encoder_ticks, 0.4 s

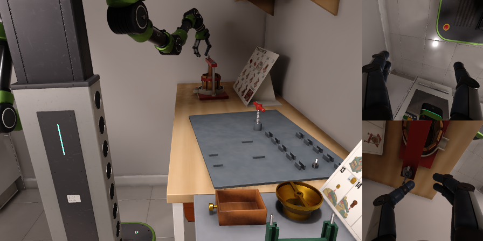R joints 23 63 55 -24 -86 -146, 731 -547 1116, -1 0 -100, -46 89 0, 36, tips 0 -25 144, 12 29 147, -12 29 147. L joints 0 -43 129 0 -108 0, 192 221 746, 30 0 -95, -95 0 -30, 126, tips 0 75 145, 12 -74 147, -12 -74 147. Torso joints 601. Base. Camera -1005 -412 1339, 93 1 -36, -1 -100 -4
2311,2770,2677,1773,1068,383,36,0,-25,144,12,29,147,-12,29,147,2045,1560,3513,2047,814,2050,126,0,75,145,12,-74,147,-12,-74,147,601,0,0,2048

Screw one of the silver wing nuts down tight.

2342,2720,2782,1792,1031,338,43,0,-32,146,12,28,147,-12,29,147,2046,1558,3514,2047,816,2048,126,0,75,145,12,-74,147,-12,-74,147,601,0,0,2048
